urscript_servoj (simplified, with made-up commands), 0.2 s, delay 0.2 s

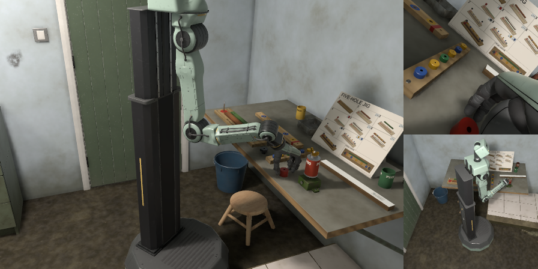R joints -6 -1 110 30 -85 -50, 494 156 30, 1 2 -100, 50 86 3, 53, tips 19 20 149, 31 92 150, 8 93 150, -13 48 79. Torso joints 693. Base. Camera 936 -1196 854, -50 75 -43, 83 56 2
servoj([-0.0962, -0.0126, 1.9178, 0.5316, -1.4847, -0.8783])
rq_move(137)
set_thumb([0.019, 0.020, 0.149])
set_index([0.031, 0.092, 0.150])
set_middle([0.008, 0.093, 0.150])
set_ring([-0.013, 0.048, 0.079])
set_torso([0.693])
set_base([0.000, 0.000, 0.0000])

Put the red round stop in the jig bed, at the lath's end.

servoj([-0.0962, -0.0121, 1.9187, 0.5316, -1.4830, -0.8789])
rq_move(163)
set_thumb([0.019, 0.026, 0.149])
set_index([0.031, 0.086, 0.150])
set_middle([0.008, 0.088, 0.150])
set_ring([-0.013, 0.049, 0.079])
set_base([0.000, 0.000, -0.0002])
